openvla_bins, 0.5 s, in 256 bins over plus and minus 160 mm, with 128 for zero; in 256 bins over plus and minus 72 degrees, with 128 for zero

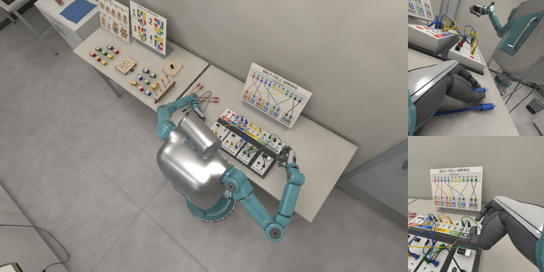R 434 95 1352, -41 -15 90, 69 -69 20, 9, tips 17 30 106, 18 64 108, 7 44 75. L -51 -71 1747, -30 95 4, -92 -30 27, 2, tips 16 -34 125, 16 -59 126, 6 -43 74. Base. Camera 2387, -13 -39 -91

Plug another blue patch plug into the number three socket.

128 128 128 128 128 128 23 128 128 128 128 128 128 128 128 128 128 128 128 128 128 128 1 129 119 125 129 137 124 128 127 125 128 128 128
